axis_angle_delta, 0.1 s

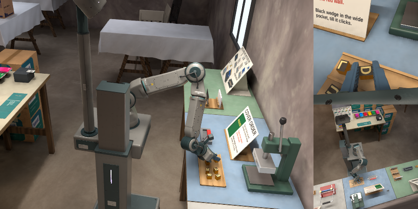R 27 -517 49, 41 -69 -59, -85 -52 1, 23. Base. Camera -1305 -346 1107, 86 11 -50, 16 -99 6

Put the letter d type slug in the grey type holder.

position: 1.1 0.4 2.5; rotation: 0.00 0.00 -1.00 5.0; gripper: 1.2
base: 0.0 0.0 0.0
